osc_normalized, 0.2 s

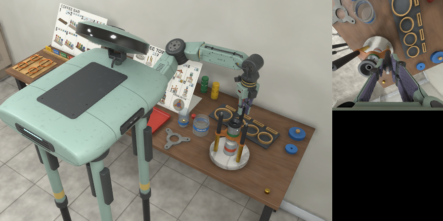R 555 -365 244, 0 -1 -100, 86 -50 0, 18. Base. Camera -608 -697 1253, 63 40 -66, 55 -83 2

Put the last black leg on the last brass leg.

[0.002, -0.002, 0.000, -0.001, 0.005, 0.000, 0.50, 0.000, 0.000, 0.000]
